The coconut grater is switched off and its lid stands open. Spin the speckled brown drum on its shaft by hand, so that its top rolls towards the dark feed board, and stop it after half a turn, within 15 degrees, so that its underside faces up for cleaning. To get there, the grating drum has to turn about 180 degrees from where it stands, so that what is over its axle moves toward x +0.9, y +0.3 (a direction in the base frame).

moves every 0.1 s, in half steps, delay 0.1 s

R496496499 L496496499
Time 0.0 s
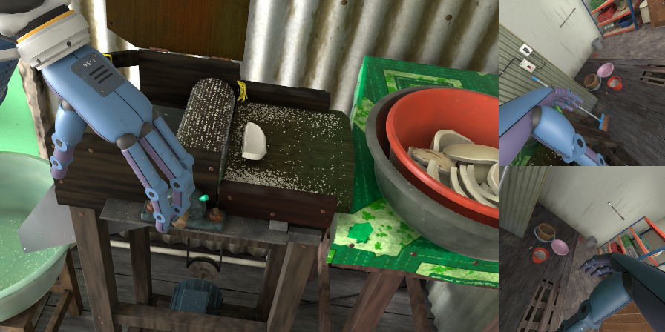C542 R459584199500600500592500460116t515473639i523611642m506611642r489611637e380568104 L474592338500600500408500540116t515527639i523389642m506389642r489389637e387625403

L496496505t500497501i500504500m500504500r500504500
L497500514500498500500t500496502i500505500m500505500r500505500
L496504526500496500500i500505500m500505500r500505500
L494508543500494500500t500495501i500505500m500505500r500505500
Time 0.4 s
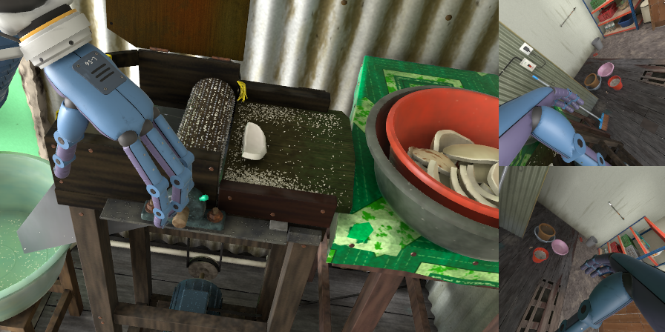C542 R459584199500600500592500460116t515473639i523611642m506611642r489611637e380568104 L474592340500600500408500540116t515524640i523393642m506393642r489392637e387626403

L494512555500492500500t500495501i500505500m500505500r500505500
L495512564501492498500t500494500i500505500m500505500r500505500
L494512566501492498500t500494500i500505500m500505500r500505500
L493514568502492501500t500495500i500505500m500505500r500505500e477528504
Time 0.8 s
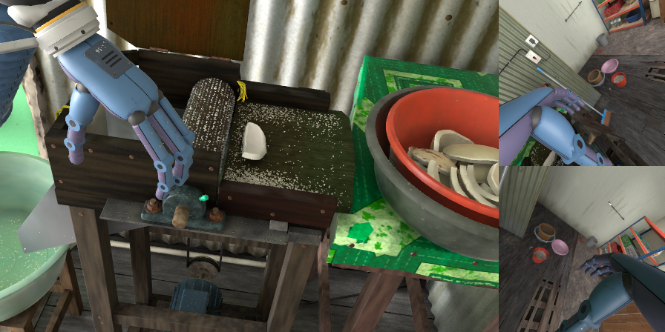C542 R459584199500600500592500460116t515473639i523611642m506611642r489611637e380568104 L473595351500600500406500535103t515518641i523399642m506399642r490398637e386636401

L493512568502492501500t499496503i500505500m500505500r500505500e470518510
L493512568502492501500t500494500i500505500m500505500r500505500e474518507
L494512566500492500500t500494499i500505500m500505500r500505500e471516508
L494512566502490501500t500496498i500505500m500505500r500505500e474514507
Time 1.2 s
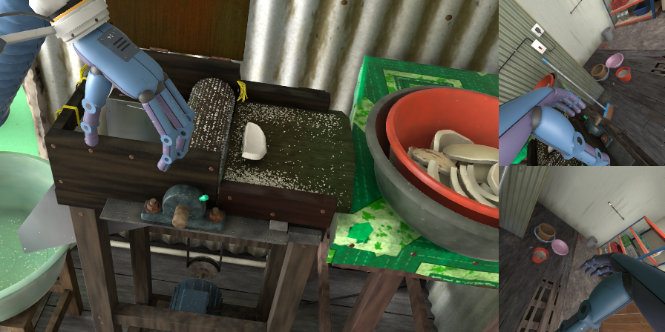C542 R459584199500600500592500460116t515473639i523611642m506611642r489611637e380569104 L473599368500600500404500528087t515509643i523407642m506406642r490406637e381641402

L493514568502490501500i500505500m500505500r500505500e480522501
L494514566501492498500i500505500m500505500r500505500e480522501
L496516567501492498500i500505500m500505500r500505500e471512508
L494518566502492501500t500496499i500505500m500505500r500505500e471510508
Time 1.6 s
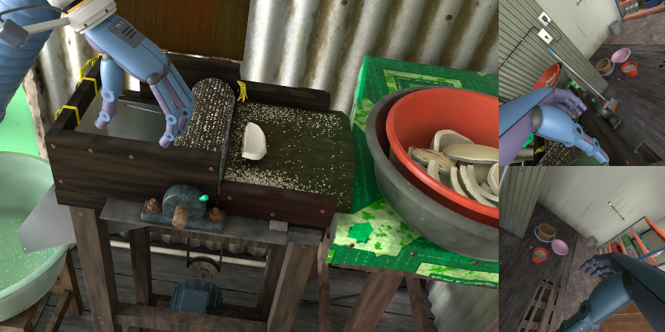C542 R459584199500600500592500460116t515473639i523611642m506611642r489611637e380568104 L472603381500600500403500523082t515510643i523412642m506412642r490412637e376645402

L494518566502492501500t500496500i500505500m500505500r500505500e480514503
L494518566500492500500t500496501i500505500m500505500r500505500
L495522562501492498500t500496501i500505500m500505500r500505500
L495524558503492499500t500495501i500505500m500505500r500505500
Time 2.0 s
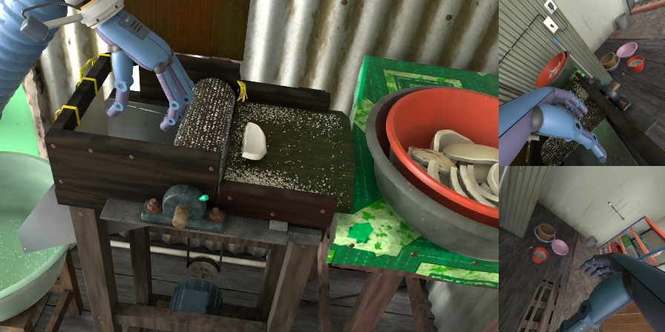C542 R459584199500600500592500460116t515473639i523611642m506611642r489611637e380569104 L471608397500600499401500516069t515504642i523420642m506419642r490419637e372648403

L494524549502492501500i500505500m500505500r500505500
L496522539500494500500t500496501i500505500m500505500r500505500
L496518528500494500500t500495501i500505500m500505500r500505500
L495514518i500505500m500505500r500505500
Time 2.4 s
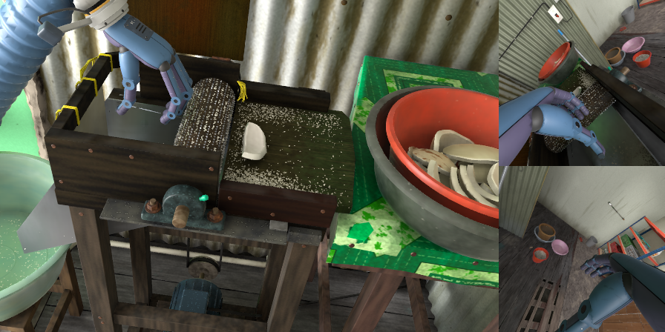C542 R459584199500600500592500460116t515473639i523611642m506611642r489611637e380568104 L471614407500600499401500511057t515499643i523426642m506426642r490426637e369652402

L497506507t500496500i500505500m500505500r500505500
Lt500496500i500505500m500505500r500505500
Lt500496500i500505500m500505500r500505500
Lt500495500i500505500m500505500r500505500
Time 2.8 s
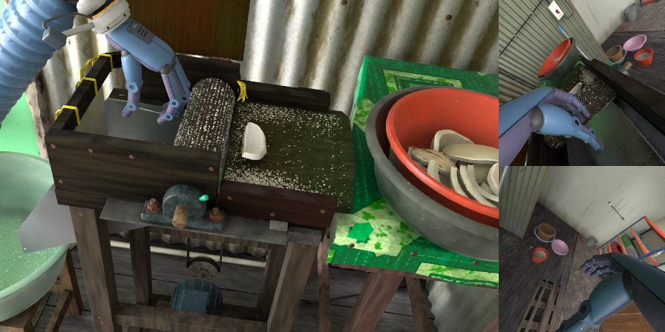C542 R459584199500600500592500460116t515473639i523611642m506611642r489611637e380568104 L471616409500600500400500510045t515493644i523433642m506433642r490432637e369654402

Lt500495500i500505500m500505500r500505500
Lt500495500i500505500m500505500r500505500
L496494499t499495500i500505500m500505500r500505500
L494490498t499495500i500505500m500505500r500505500
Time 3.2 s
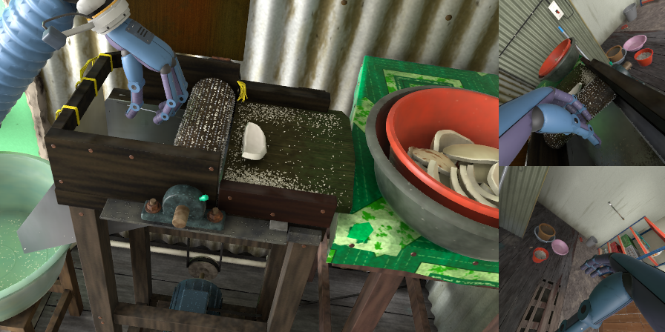C542 R459584199500600500592500460116t515473639i523611642m506611642r489611637e380568104 L471616409500600500400500510030t515485644i523440642m506439642r490439637e369654402

Lt500495500i500505500m500505500r500505500
Lt500495500i500505500m500505500r500505500
Lt500495500i500505500m500505500r500505500
Lt500495500i500505500m500505500r500505500
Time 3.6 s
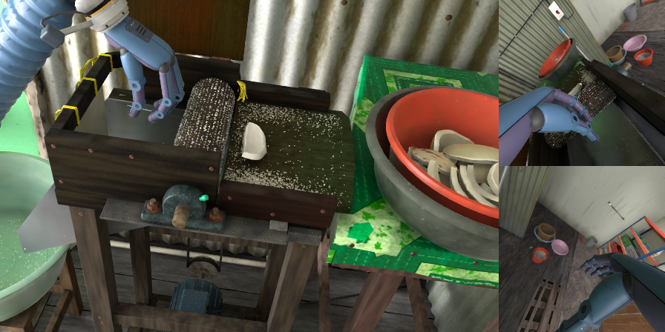C542 R459584199500600500592500460116t515473639i523611642m506611642r489611637e380568104 L471615409500600500400500510017t515478644i523446642m506446642r490445637e369654402

Lt500495500i500505500m500505500r500505500
Lt500495500i500505500m500505500r500505500
Lt500495500i500505500m500505500r500505500
Lt500496500
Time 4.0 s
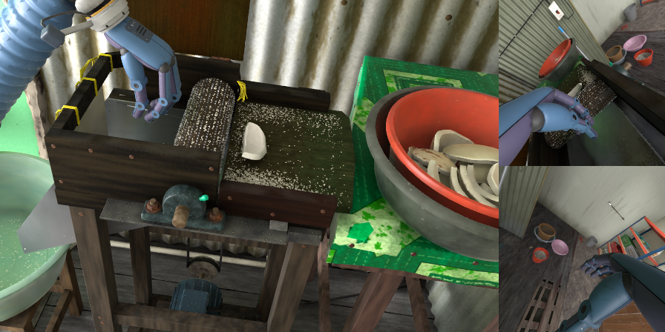C542 R459584199500600500592500460116t515473639i523611642m506611642r489611637e380568104 L471616409500600500400500510005t515472644i523453642m506453642r490452638e369654402

Lt500496500
L494504498t500496499
L492518499
L489532500t500496499
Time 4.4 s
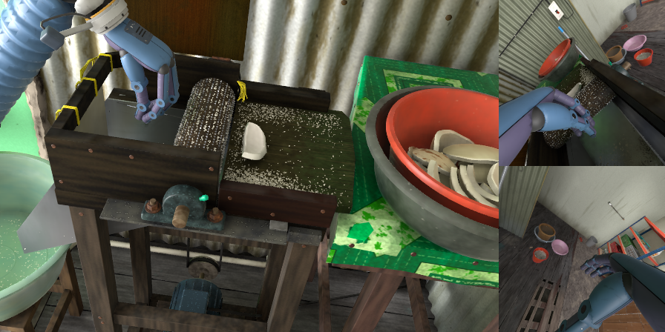C542 R459584199500600500592500460116t515473639i523611642m506611642r489611637e380568104 L470617409500600500400500510000t515468644i523455642m506455642r490455637e368654402

L489542500t500495500
L496546500501500498500t500494500i499504498m500502499
L503546499t500495500i499503498e479528492
L507534498t500497500i499503499m500501499
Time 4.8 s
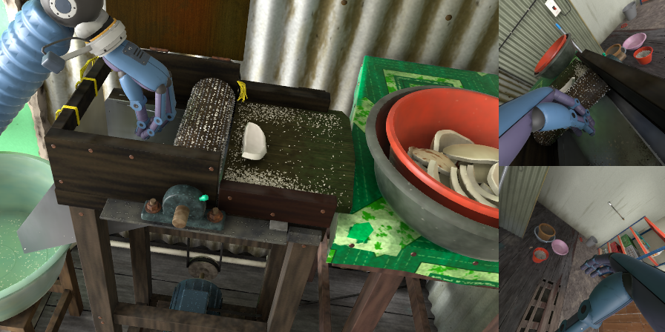C542 R459584199500600500592500460116t515473639i523611642m506611642r489611637e380568104 L469627409501600500400501510000t515465644i523455642m506455642r490455637e365661400

L510520497
L514512497
L516510498
L518506498
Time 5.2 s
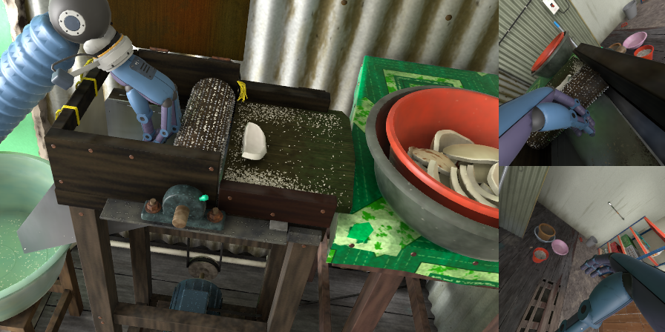C542 R459584199500600500592500460116t515473639i523611642m506611642r489611637e380568104 L472631409501600500400501510000t515466644i523455643m506457641r490455637e363664399

L520502497
L525492497
R502500501 L531482497500500506500
R501498498 L534476496
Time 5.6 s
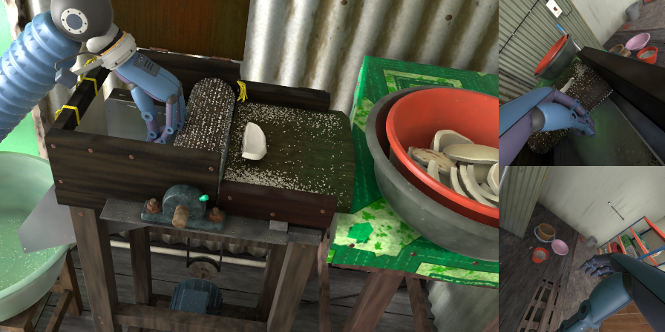C542 R458584199500600500592500460116t515473639i523611642m506611642r489611637e380568104 L475629409504600500401504509000t515468644i523456642m505462640r490455637e364663399

R498498499 L531476497t500494499i500501499
L531478497t500494499
L534480496
R498496499 L538482495m500490505
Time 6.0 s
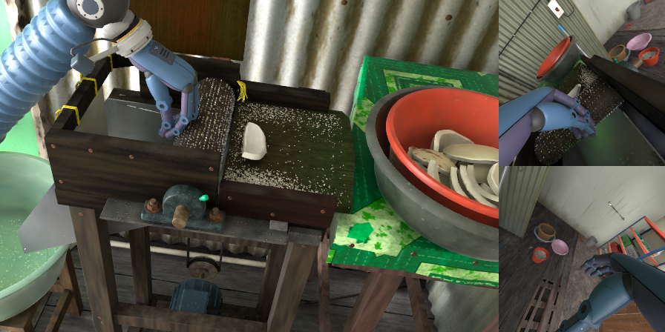C542 R459584199500600500592500460116t515473639i523611642m506611642r489611637e380569104 L481623408502600501400502509000t516467644i523456642m505466636r490459635e369655401

L540484496m500489506
L538488495t500496499i501498501
L538494495t500496499i501497501
L538500495t500496499i501496502
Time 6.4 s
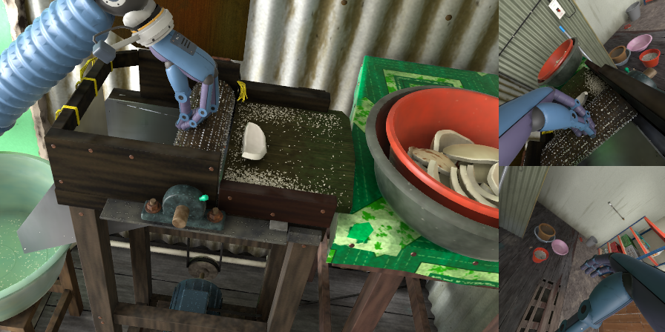C542 R459584199500600500592500460116t515473639i523611642m506611642r489611637e380569104 L489617407501600500400501509000t515468644i522460640m505460639r490455637e374646403

L538506495t501492499i501498502m500497502r500504500
L536512495t501491499r500499500
R499496497 L532518495t501490499i500500501r500499500
L522522498t501490499i499502499
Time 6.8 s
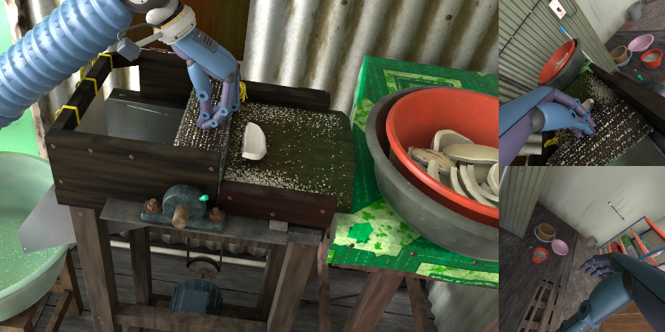C542 R459584199500600500592500460116t515473639i523611642m506611642r489611637e380568104 L497616406500600501400500510000t514465643i524456642m505456641r490456637e378638404

L513522499t502491499m500502499
L509516499t501494500m501502499
L507502498t501498500i499503498m501502499
L504480495
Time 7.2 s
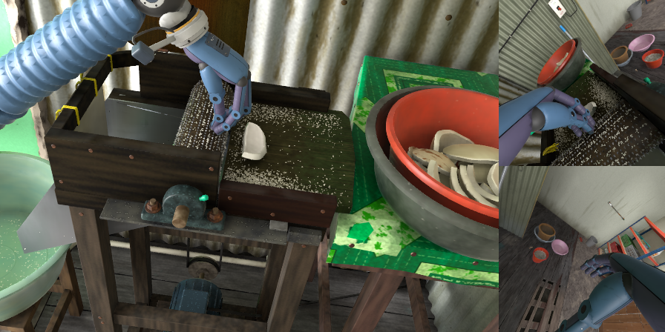C542 R459584199500600500592500460116t515473639i523611642m506611642r489611637e380568104 L500616406500600500400500510000t514461643i524454642m506454642r490455637e379635404

L500456494t501489499i498507497m500504499
L490430488t501484498i497509496m500505498e506458507
L477418483t501492499i499505498m500502499e506456507
L465420478t500503502i501495502m500492502r499490503
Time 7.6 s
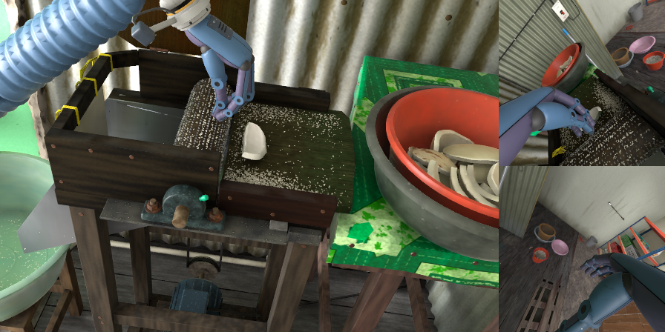C542 R459584199500600500592500460116t515473639i523611642m506611642r489611637e380568104 L500607405500600500400500509000t514462643i523455642m506455642r490455637e380630405

L457424477t499532503i505470505m500466505r499464505
R497498501 L451436477t498558497i501445503m500443502r500448502
L449442476t501553494i502448498m499447497r501453497
L455454478t502529494i497468495
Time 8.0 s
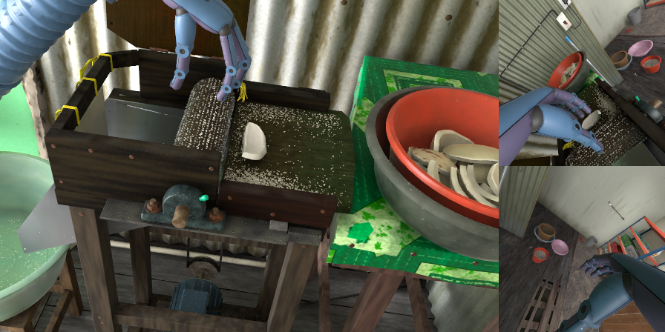C542 R459584199500600500592500460116t515473639i523611642m506611642r489611637e380568104 L491593400501600500400501509081t513505645i527411647m506408646r489409642e381625405

L465466485t501514496i496487496r500486497
L480480490m500498499
L491490495
Li500499500
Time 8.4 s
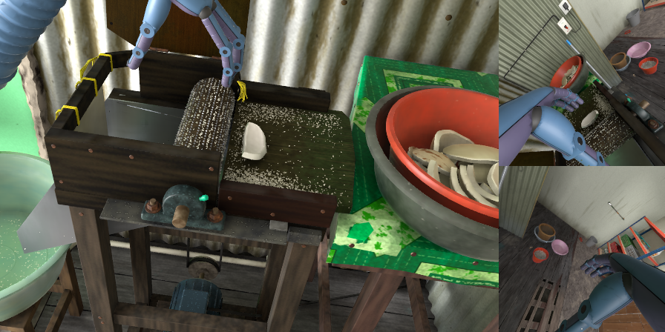C542 R459584199500600500592500460116t515473639i523611642m506611642r489611637e380568104 L485587397501600500400501509116t515526639i523390642m505389642r490389638e381625405

hold
hold
hold
hold
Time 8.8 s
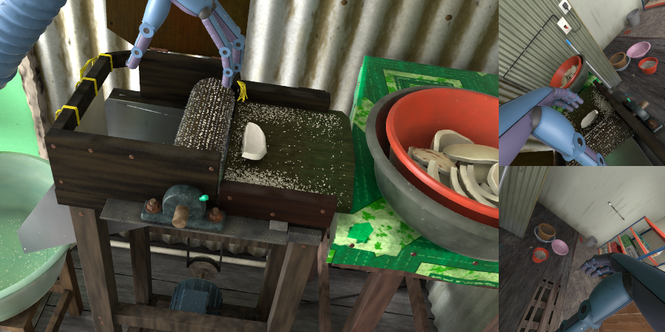C542 R459584199500600500592500460116t515473639i523611642m506611642r489611637e380568104 L485587398500600500400500509116t515527639i523389642m506389642r489389638e381625405

hold
hold
hold
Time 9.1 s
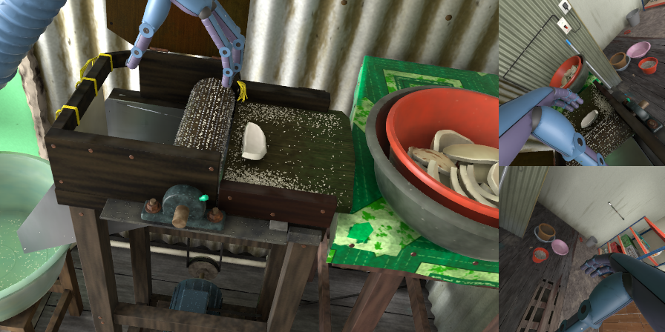C542 R459584199500600500592500460116t515473639i523611642m506611642r489611637e380568104 L485587397500600500400500509116t515527639i523389642m506389642r489389638e381625405

hold
hold
hold
hold
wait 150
done
